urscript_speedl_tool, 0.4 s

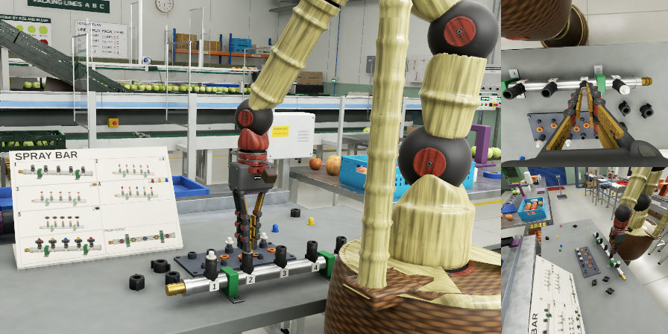R 11 369 1096, 0 100 0, -87 0 -49, 10. Base. Camera 1337, 1 18 98, 100 -4 0

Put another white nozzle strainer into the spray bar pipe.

speedl(in_tool([0.001, 0.000, -0.001, 0.00, 0.00, 0.00]), a=5)
rq_move(216)
set_base([0.000, 0.000, 0.000])
